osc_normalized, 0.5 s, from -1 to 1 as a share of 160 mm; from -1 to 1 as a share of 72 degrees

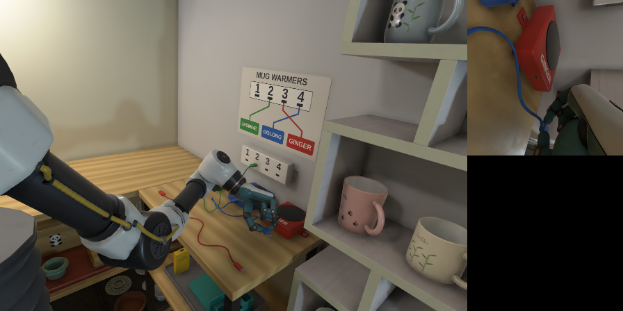R 451 -492 45, -61 -37 -70, 53 -85 0, 4, tips 17 34 106, 19 60 108, 6 45 62, -10 42 56, -22 42 51. Base. Camera -142 -464 472, 93 12 -35, 16 -98 8

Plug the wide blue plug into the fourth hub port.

[0.201, 0.027, 0.157, -0.004, 0.000, 0.286, 1.00, 0.000, 0.000, 0.000, 0.000, 0.000, 0.000, 0.000, 0.000, 0.000, 0.000, 0.000, 0.000, 0.000, 0.000, 0.000, 0.000, 0.000, 0.000]
